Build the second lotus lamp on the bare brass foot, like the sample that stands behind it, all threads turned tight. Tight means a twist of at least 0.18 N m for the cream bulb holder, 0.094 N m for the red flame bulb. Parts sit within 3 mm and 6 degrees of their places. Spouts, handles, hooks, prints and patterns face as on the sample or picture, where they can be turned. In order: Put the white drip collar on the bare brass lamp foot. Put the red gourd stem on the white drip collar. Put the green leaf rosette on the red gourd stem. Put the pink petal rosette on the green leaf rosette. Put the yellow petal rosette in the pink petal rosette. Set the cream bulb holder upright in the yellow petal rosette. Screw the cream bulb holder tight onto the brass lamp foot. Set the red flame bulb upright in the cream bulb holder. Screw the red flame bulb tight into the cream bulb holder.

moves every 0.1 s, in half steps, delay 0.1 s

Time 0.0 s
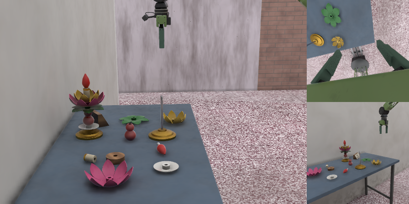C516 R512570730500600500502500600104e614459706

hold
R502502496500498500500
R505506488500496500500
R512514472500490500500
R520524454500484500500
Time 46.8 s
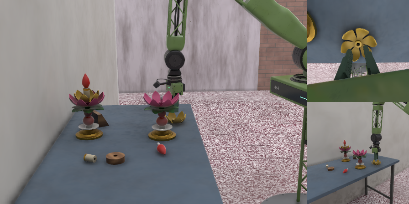C516 R524641681500600501477499597031e544463679

hold
R500500500
hold
R500502500
R500508500
R500516500
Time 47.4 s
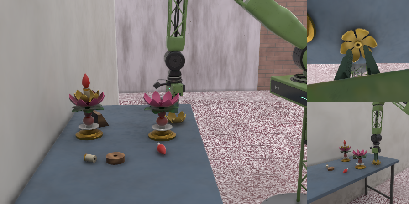C516 R524642681500600501477499597031e543464680

R498530501
R498538501500502500500
R498540501
R502534499500500500500
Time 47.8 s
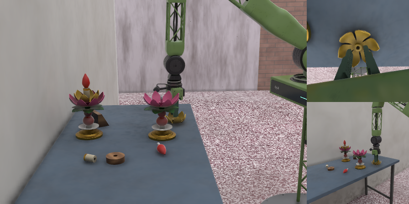C516 R523648681500600500477500597031e539470680

R500522500
R500510500
hold
R500502500500500500500
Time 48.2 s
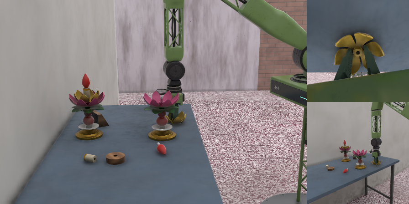C516 R523653681500600500477500597031e535474680

R500500500500500500489
hold
hold
hold
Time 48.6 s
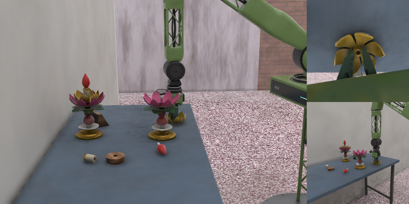C516 R524653681500600500477500597023e535474680

R500500500500500500495
hold
hold
hold
hold
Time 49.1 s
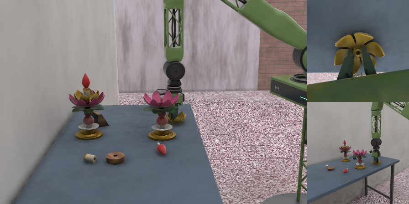C516 R523653681500600500477500597022e535474680

hold
R502500499
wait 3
R501492502
R501478502
